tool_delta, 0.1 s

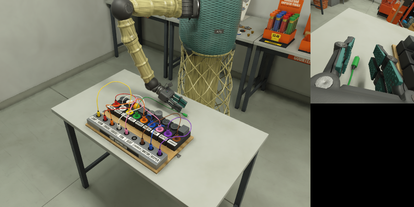R 147 965 1254, 77 34 -54, -58 1 -82, 42. Base. Camera 1034, -1 60 80, 100 1 0

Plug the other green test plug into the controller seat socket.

R483499506494503502500
